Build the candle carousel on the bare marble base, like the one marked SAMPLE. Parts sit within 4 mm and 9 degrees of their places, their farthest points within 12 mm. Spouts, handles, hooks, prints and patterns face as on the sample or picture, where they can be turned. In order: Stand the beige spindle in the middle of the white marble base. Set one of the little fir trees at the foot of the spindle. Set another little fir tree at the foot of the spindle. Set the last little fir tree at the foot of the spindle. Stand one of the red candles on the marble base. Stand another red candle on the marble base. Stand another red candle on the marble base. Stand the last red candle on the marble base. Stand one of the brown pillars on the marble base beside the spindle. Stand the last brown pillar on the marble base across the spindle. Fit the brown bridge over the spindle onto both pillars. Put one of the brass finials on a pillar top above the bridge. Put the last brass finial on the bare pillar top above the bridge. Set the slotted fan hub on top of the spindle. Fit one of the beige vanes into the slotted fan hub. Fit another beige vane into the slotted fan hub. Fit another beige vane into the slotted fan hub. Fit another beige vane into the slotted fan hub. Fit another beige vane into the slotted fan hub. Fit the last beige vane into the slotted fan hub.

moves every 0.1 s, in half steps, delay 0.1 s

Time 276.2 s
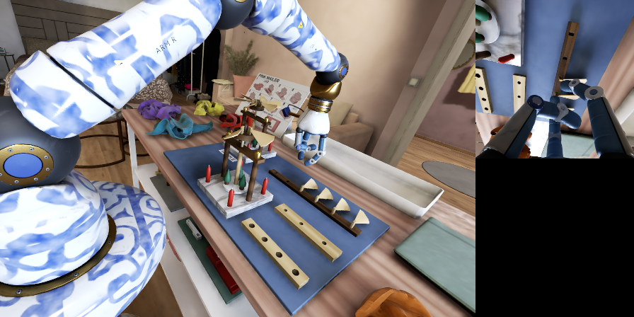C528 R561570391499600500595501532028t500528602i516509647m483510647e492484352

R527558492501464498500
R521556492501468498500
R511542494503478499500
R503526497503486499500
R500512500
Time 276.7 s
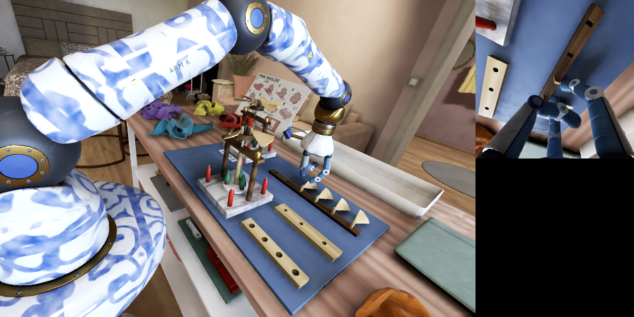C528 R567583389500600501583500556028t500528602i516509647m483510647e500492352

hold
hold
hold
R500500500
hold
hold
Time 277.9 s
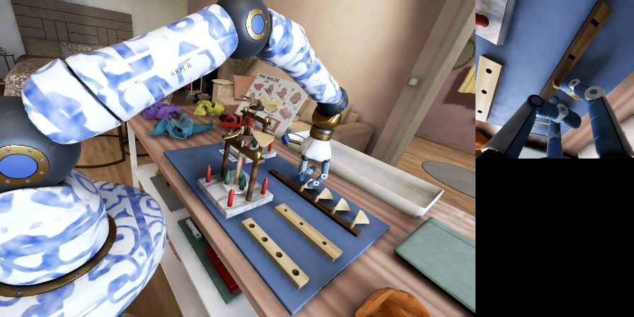C528 R567588389500600500582500558028t500528602i516509647m483510647e501494353

R500514500
hold
hold
hold
Ri494497500m505497500
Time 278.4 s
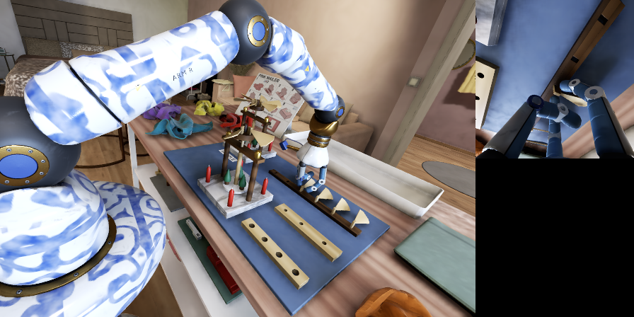C528 R567592389501600500582500558028t500528602i516509647m483510647e501496353

hold
Ri494497500m506497500
Ri493496498m507496499
Ri494496498m507496498
hold
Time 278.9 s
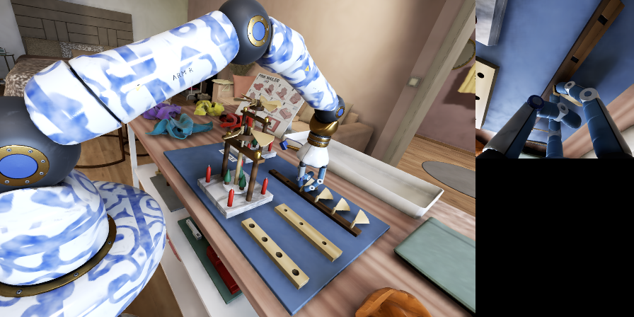C528 R567591389501600500582500558018t500528602i509505647m490506647e501496353

Ri493497498m509496497
Rt500500498i491497497m509496497
Rt500499497i489498496m510497496
Ri487498494m513497494
Ri485499493m514498493
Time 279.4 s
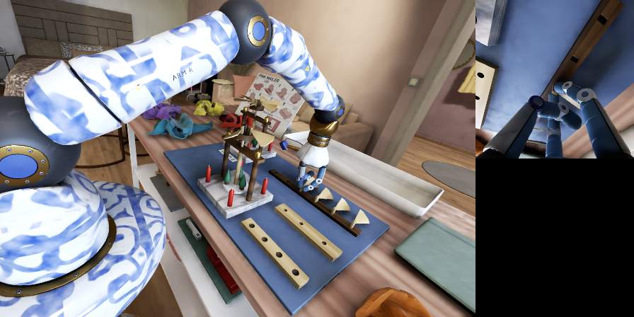C528 R567591389501600500582500558015t500528600i508503647m491503647e501496353

Rt500500501i485501493m515499493
hold
R500492500
R498480499
R488450497500506500500
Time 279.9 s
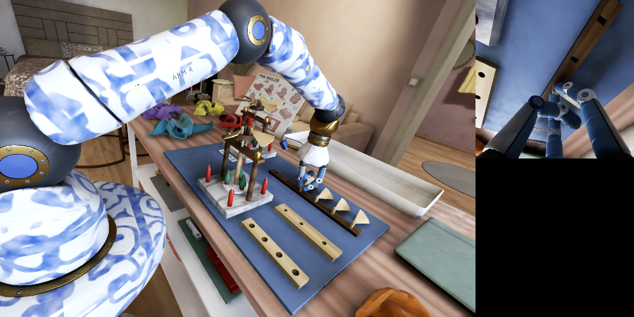C528 R567590389501600500582500558014t500528601i508504647m492504647e501496353

R472424494500512500500
R451410492500516500500
R437410490500520500500
R429412489497524501500
R423414486497526501500
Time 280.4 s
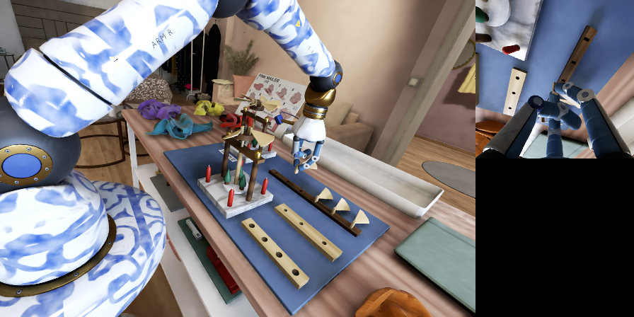C528 R556570388501600500589498546015t500528601i508504647m492504647e491481350

R420416487499528502500
R419418486499528502500
R417422486499526502500
R414424487499526502500
R412430486498524504500
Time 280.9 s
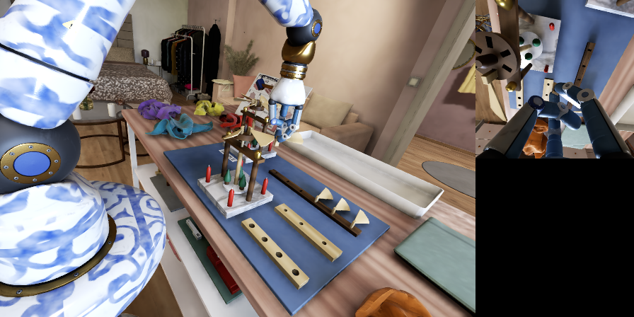C528 R534548385501600501597498523014t500528601i508504647m492504647e471463341

R417440486497522503500
R437468490497516501500
R459494493499510502500
R481504498
hold
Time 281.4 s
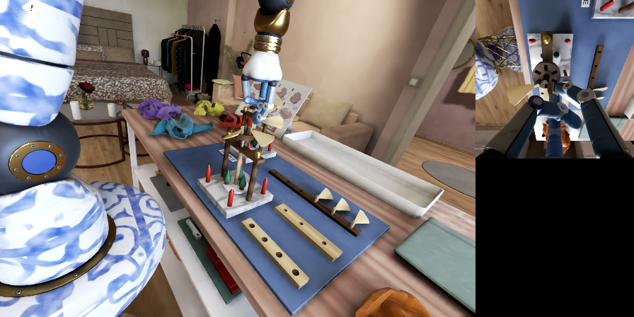C528 R518539382500600500600500508015t500528601i508504647m492504647e458455331

hold
hold
hold
hold
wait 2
R500502500497498501500
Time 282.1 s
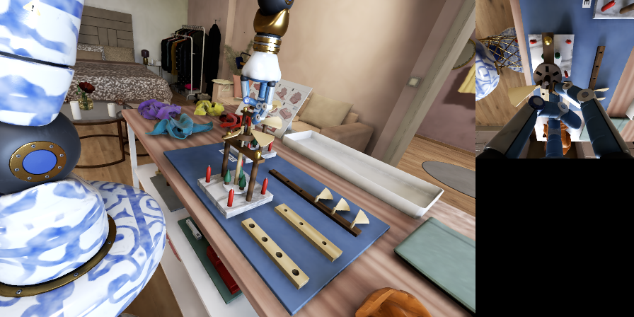C528 R517539382500600500600500508015t500528601i508504647m492504647e458455331

R500504500
R500508500497498501500
R501508498
R501508498
R500508500
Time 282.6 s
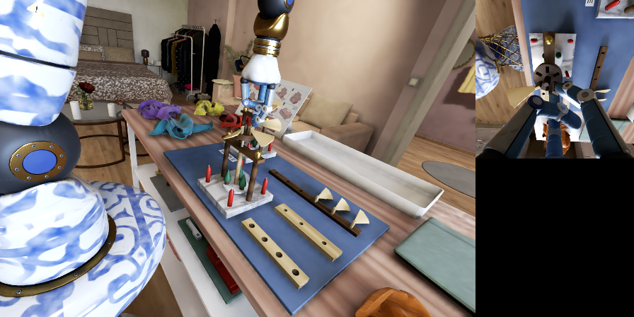C528 R518541382499600498600501510015t500528601i508504647m492504647e459456332

R500508500
R500508500
hold
hold
hold
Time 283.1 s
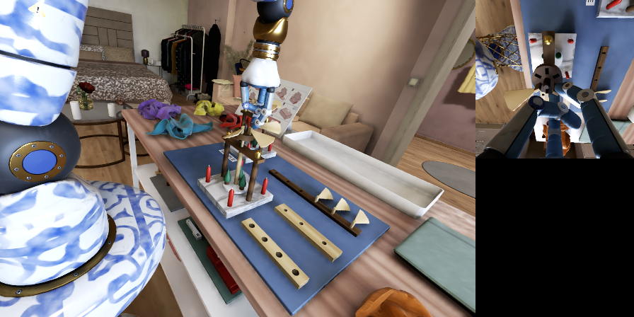C528 R518543382499600498600501510014t500528601i508504647m492504647e459456333

R502506501499500508500
R504510502498500514500
R504514502499500513500t500500499
R502514501498500510500
R500512500t500500501
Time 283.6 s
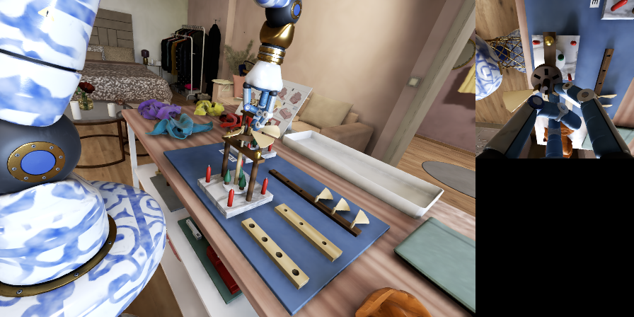C528 R518544382492600497599509509014t500528600i508504647m492504647e462458335

R500510500i488500495
R498508499502500496500m513499494
R496504500501500492500t500500498
R494498499502500486500
R494494499501500483500
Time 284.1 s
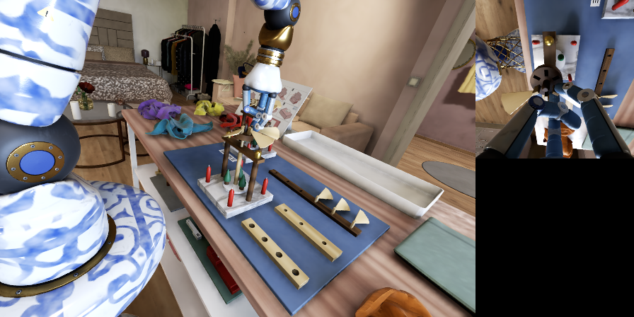C528 R518545382494600497599506509015t500528600i508504647m492504647e462458335

R496494500501500487500
hold
hold
hold
Rt500500502i505503500m495503500
hold
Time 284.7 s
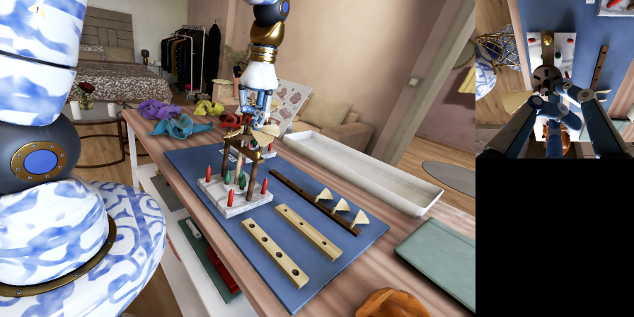C528 R517544382501600498600499509015t500528599i508504647m492504647e459456333

Ri505503500m495503500
Rt500500498i506503499m494503499
Ri505503500m495503500
hold
Ri502501500m498501500
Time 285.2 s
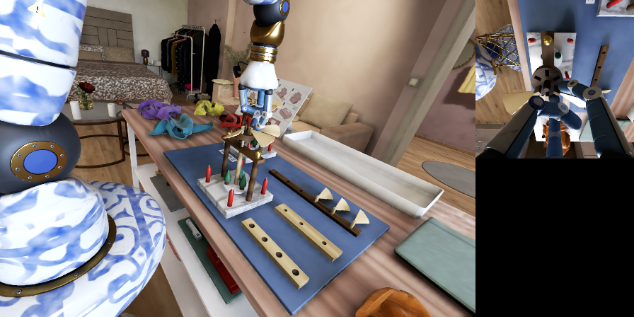C528 R517544382501600498600499509025t500528599i515508646m485508647e458456333

hold
Rt500500501
hold
Rt500500502
Rt500500502
R501496498t500500502
R501486498t500501502
R506474496500498500500
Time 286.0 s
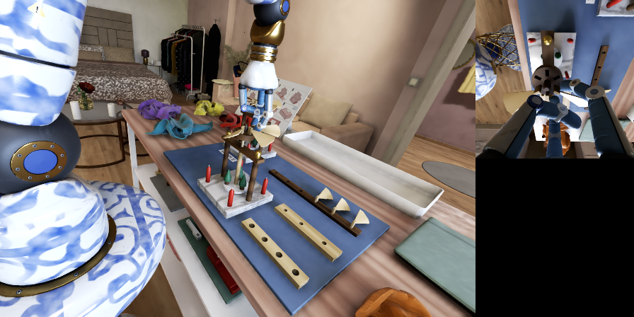C528 R517544382501600498600499509028t500528601i517509647m483509647e458456332

R531470483500494500500t500500501
R559476469500488500500
R586496463499484502500
R600516465501482503500e552526531
R607532475502480501500e563534536
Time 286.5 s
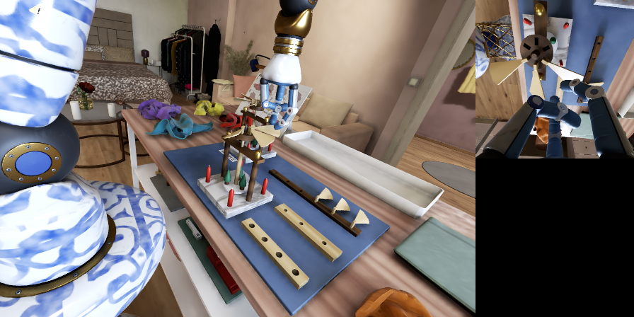C528 R531539375500600498598500519028t500528603i517509647m483509647e463457333

R605542485501478498500
R604552493501478498500
R599560504503478499500
R591568511503478499500
R583576514503478499500
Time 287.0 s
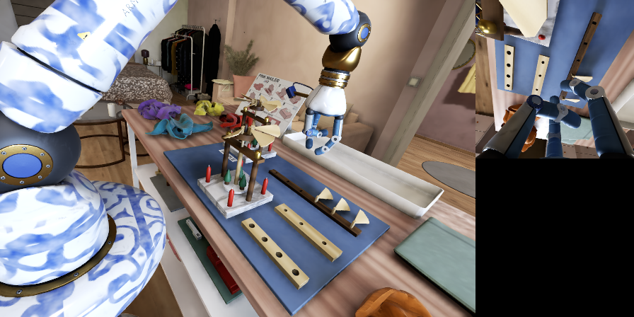C528 R558552373500600499593500538028t500528603i517509647m483509647e483470342

R571586518503478499500
R559594519501480498500
R542598518501482498500
R527592514503484497500
R512570507503490497500
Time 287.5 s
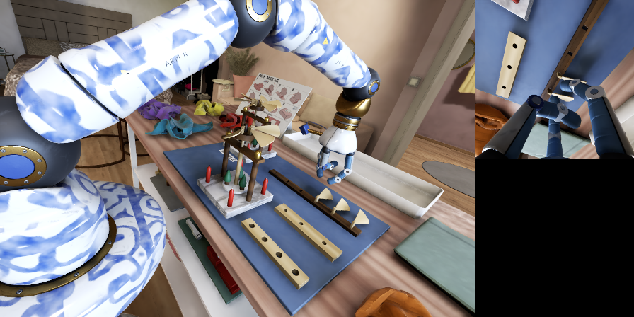C528 R574576377499600499584501554029t500528603i517509647m483509647e501489347

R503544503501494498500
R501520503
hold
hold
hold
hold
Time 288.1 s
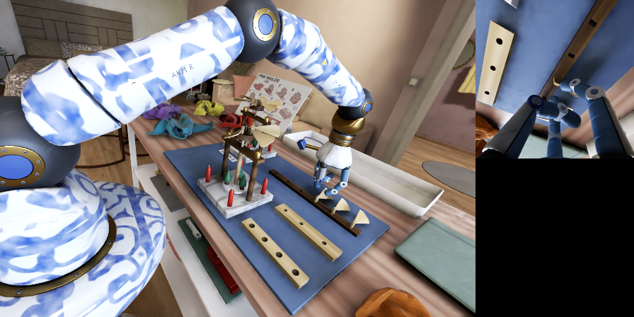C528 R575584377501600500582500558029t500528603i517509647m483509647e504495348

hold
hold
R498508499
R497518501
R499528502
R500534500
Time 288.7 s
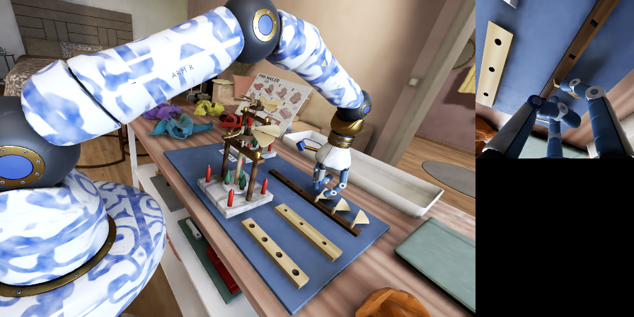C528 R575586377501600500582500558028t500528603i517509647m483509647e504495349

R500526500
R500514500
R500504500501502498500
hold
hold
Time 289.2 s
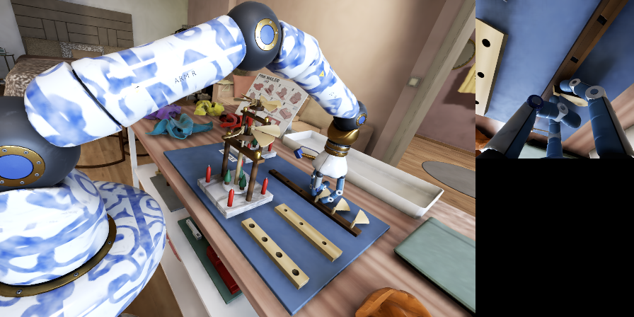C528 R575592377501600500582499557028t500528603i517509647m483509647e505497349

R500500500
Ri494497501m506497501
hold
hold
Ri492496498m508496498
Rm507496498
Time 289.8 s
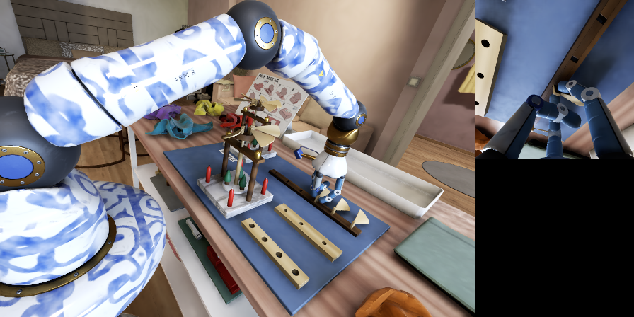C528 R575591377501600500582499557021t500528603i512507648m488507648e505497349

hold
Ri492497497m508496497
Ri489496496m511496495
Rt500500497i488497495m513496493
Rt500499497i486497493m514497493
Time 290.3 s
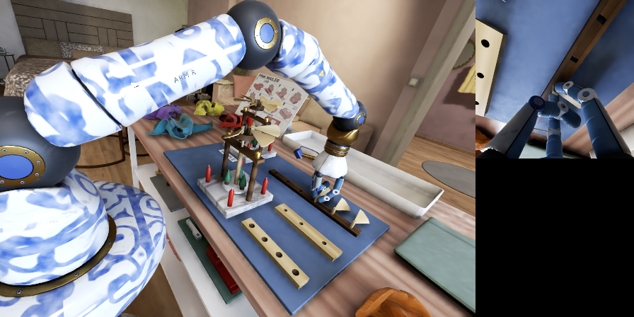C528 R575591377501600500582499557015t500528603i509503647m492503647e505497349

Ri486499493m514498493
Rt500499499i485500493m515500493
hold
hold
R500494500
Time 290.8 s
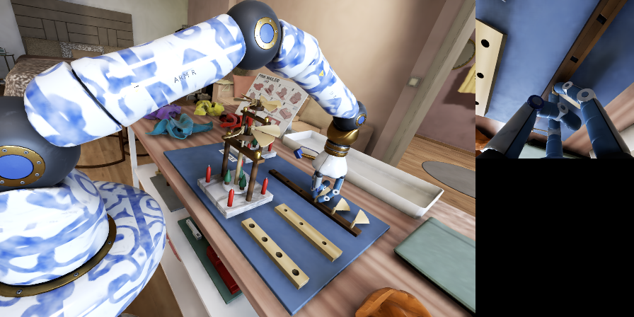C528 R575591377501600500582499557014t500527599i508504647m492503647e505497349

R500484500
R497462503500496500500
R492440508500494500500
R479422524500490500500
R463412540500486500500
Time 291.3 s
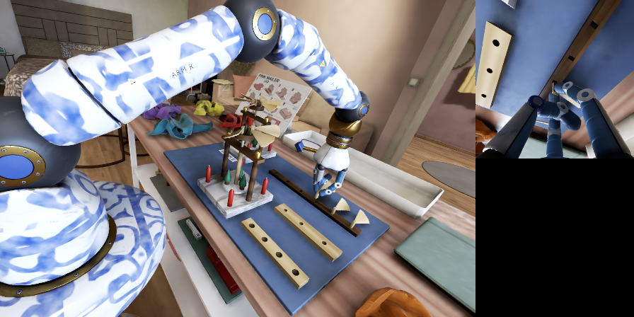C528 R574584378501600500581499559014t500527600i508504647m492504647e503494349

R449412552499482502500
R437418553499480502500
R431426548500480500500
R423428543500480500500
R416430533499478502500
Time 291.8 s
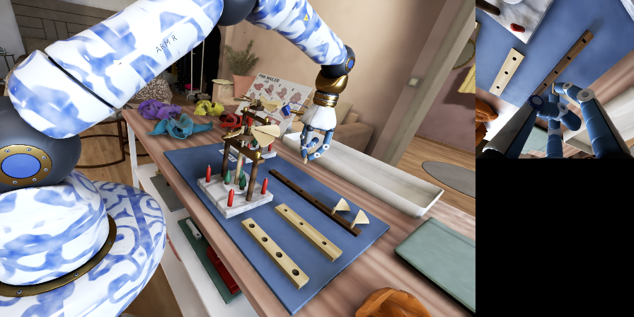C528 R561562391501600500571499571014t500527599i508504647m492504647e492481350

R410434522501478503500
R405438507501480503500
R402442494499480502500
R402448479499480502500
R405454467499480502500
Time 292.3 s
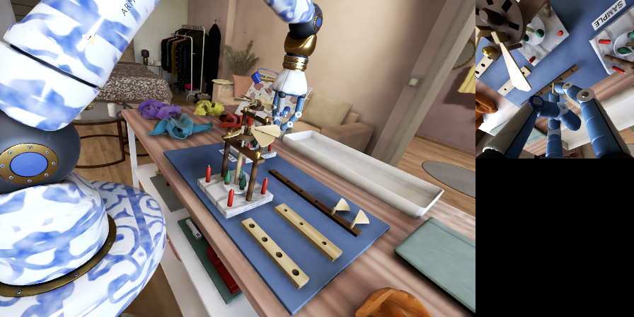C528 R537545396501600501556498583014t500527600i508504647m492504647e475466344

R414468456499484502500
R428484455499488502500
R452500466499492502500
R476510479499494502500
R493512491
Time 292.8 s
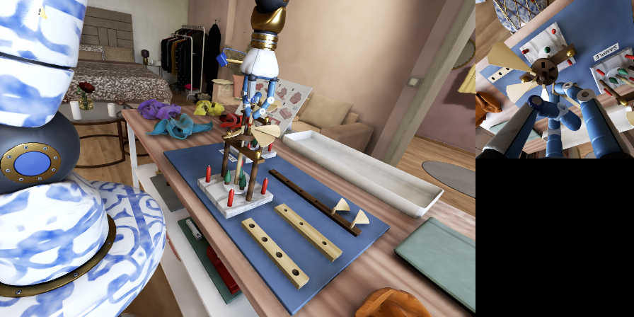C528 R516538387501600502544498590014t500527599i508504647m492504647e459455330

hold
R498500499
hold
hold
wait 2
R504502502499498502500
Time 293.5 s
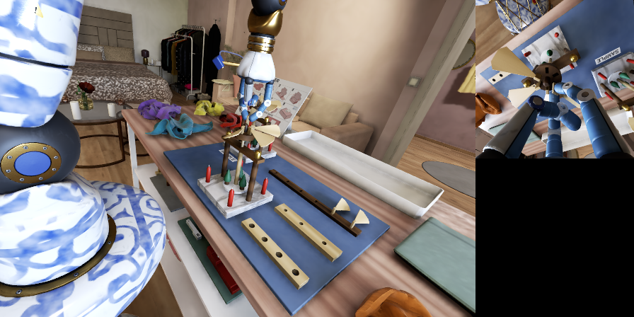C528 R515540385500600502543499590014t500527599i508504647m492504647e459455330

R506504502
R506508502499498502500
R503508499
R501508498
R500508500
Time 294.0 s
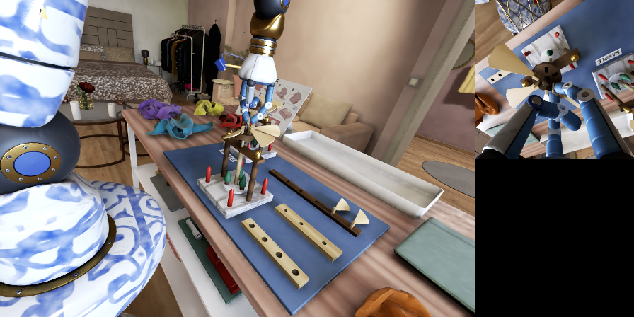C528 R516541386499600501541500591014t500527599i508504647m492504647e460456331

R500508500
R500508500
hold
hold
hold
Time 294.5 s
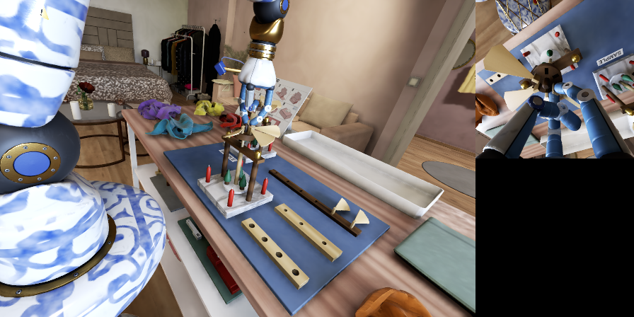C528 R516543386499600501541500591014t500527599i508504647m492504647e460456331

R499506502494500499500
R498510504489500500500
R498512504489500500500
R500514500490500502500
R500512500
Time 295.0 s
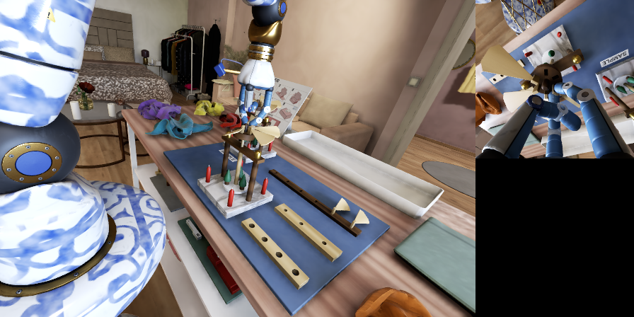C528 R515544386499600495541505591014t500527599i508504647m492504647e462457334

R502510501
R499506497503502499500
R500502496508502497500t500500498m512499494
R498498495513500495500i488500495
R498494495516500494500t500500499
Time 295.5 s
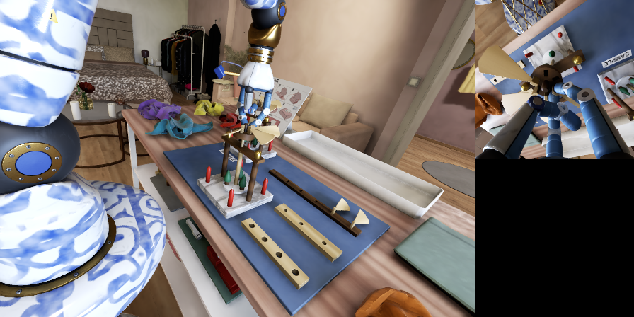C528 R515545386499600496542504591014t500527599i508504647m492504647e462457334

R498494495511500496500t500500501i488499495m513499494
hold
Rt500501502i488499494
hold
hold
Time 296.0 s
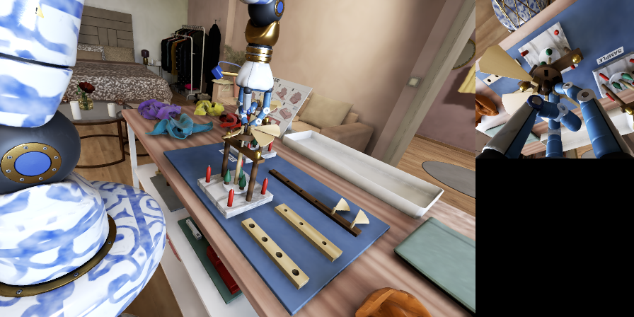C528 R515545385502600503542496591014t500527599i508504647m492504647e459455330

hold
hold
Rt500499498i505503500m495503500
hold
Rt500499499i505503500m495503500
Ri506503499m494503499
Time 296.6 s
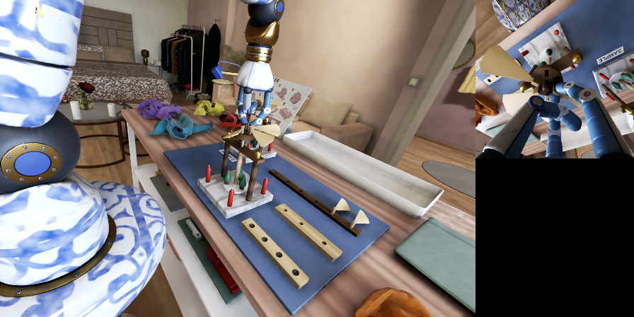C528 R515544385502600503542496591018t500527598i511506647m489506647e459455330

Rt500500501i505503500m495503500
Rt500501501
Rt500501502m498502501
Rt500501502i500501500m500501500
Rt500501502
Rt500500502
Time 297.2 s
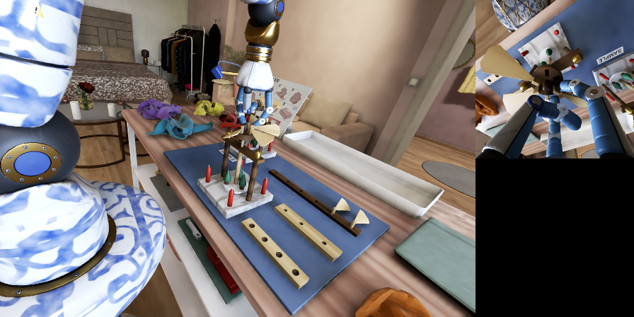C528 R515544385502600503542496591028t500528602i516510647m484509647e459455330

hold
Rt500500501
R500498500
R500486500
R503474497
R526470481500504500500
R552474461500510500500
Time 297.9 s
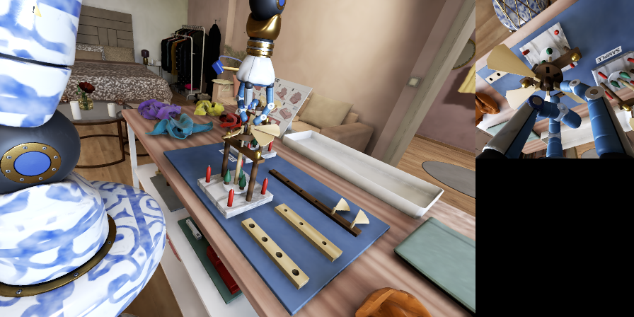C528 R516541385502600503542496591028t500529603i516510647m484509646e458455329

R579490449500514500500
R592508449500516500500
R600522452499518502500
R602528457497520501500
R603536464498520499500
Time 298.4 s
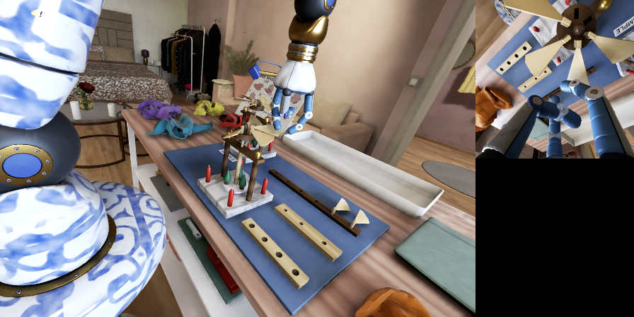C528 R538541372501600502555497584028t500528603i516510647m484509646e467458330

R603542473501520498500
R603548479500520500500
R600554485498520499500e576562531
R595564491499520497500e574568530
R588572499499520497500
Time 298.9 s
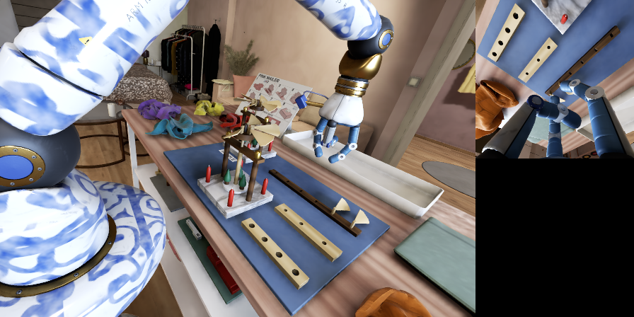C528 R565554365501600501569499572028t500529603i516510647m484510646e488471338

R578582501501520498500
R567590507501518498500
R547592507501516498500
R529588508499514497500
R515566505499510497500
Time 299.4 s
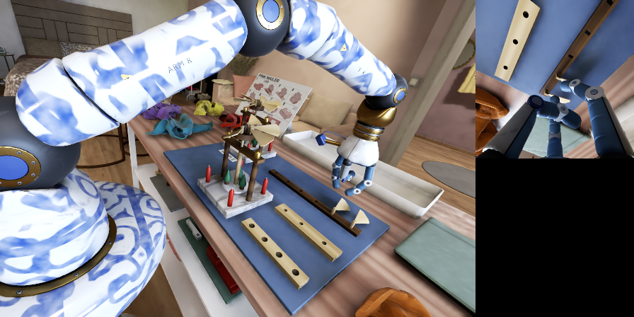C528 R582576365501600500580500560028t500529603i516510647m484510646e505492343

R506540502
R499518502
hold
hold
R500498500
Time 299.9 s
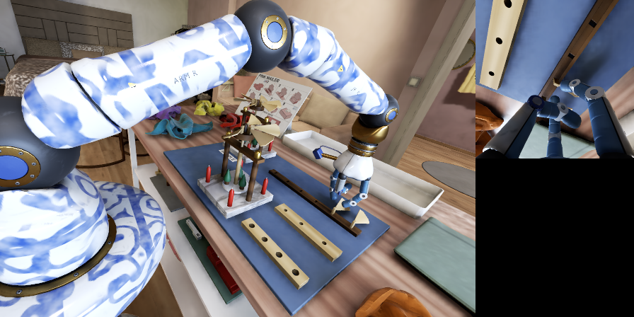C528 R583584366502600499582499558028t500529603i516510647m484510646e508497344

hold
hold
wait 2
R501508498501502503500
R501518498
R501528498
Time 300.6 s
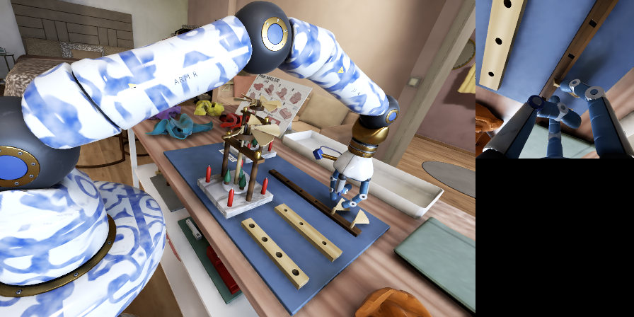C528 R583585365500600500582500557028t500528603i516510647m484510646e508498344

R500534500
R500528500
R500514500
R500504500
hold
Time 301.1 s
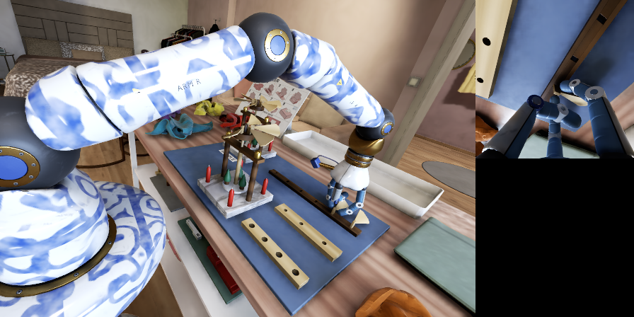C528 R583591365500600500582500557028t500528603i516510647m484510646e510501344

hold
hold
Ri495497501m505497501
hold
Ri494497500m505497500
Ri492495498m508496498
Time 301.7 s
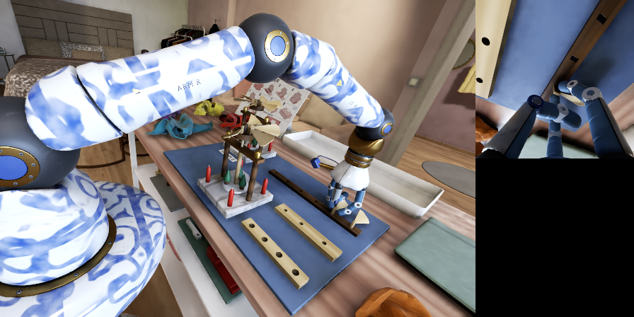C528 R584591365500600500582500557023t500529603i513508648m487508648e510501344

Rm507496498
hold
Ri492496497m508496497
Ri489496495m510496496
Rt500499497i488497494m511496495
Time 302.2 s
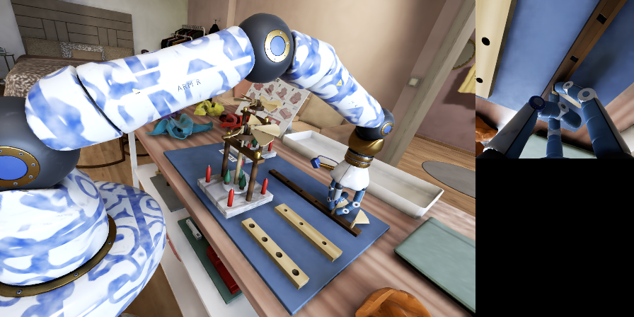C528 R584591365500600500582500557016t500528603i509503647m491504647e510501344

Rt500499498i486497493m513497494
Rt500499498i485499493m514498493
Rt500500499i485500493m515499493
hold
R498494499
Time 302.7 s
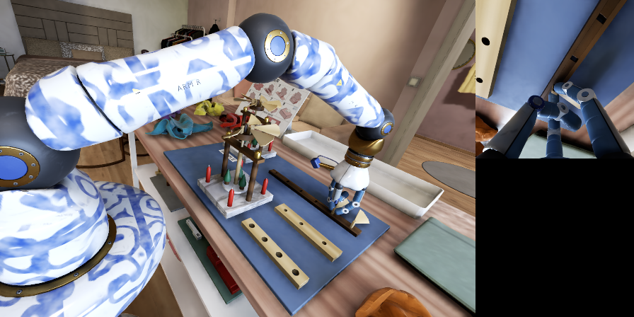C528 R584591365500600500582500557014t500528600i508503647m492503647e510501344

R498482499500498500500
R496454500500492500500
R488428502500484500500
R472412505500474500500
R455408509500464500500
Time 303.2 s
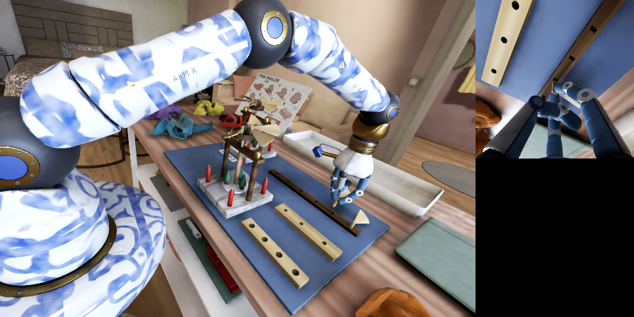C528 R582580366501600500577500564014t500528600i508503647m492503647e507496343

R446412514500460500500
R441418516499460502500
R438426517499460502500
R436430516499460502500
R436434516499460502500
